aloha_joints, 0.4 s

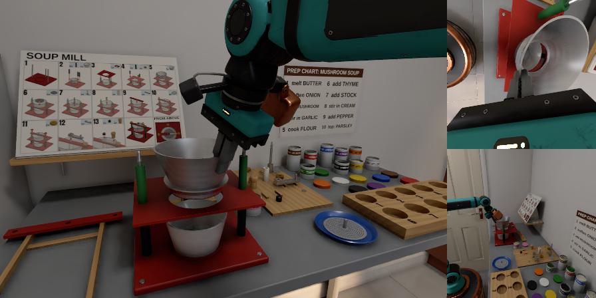R joints -25 -22 110 2 70 82, 462 197 216, 33 20 -92, 78 50 38, 3. Base. Camera 65 265 353, 95 -18 -26, -18 -98 1
[-0.437, -0.392, 1.925, 0.042, 1.215, 1.429, 0.03, 0.000, 0.000, 0.000]

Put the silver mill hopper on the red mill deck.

[-0.440, -0.400, 1.980, 0.043, 1.159, 1.430, 0.00, 0.000, 0.000, 0.000]
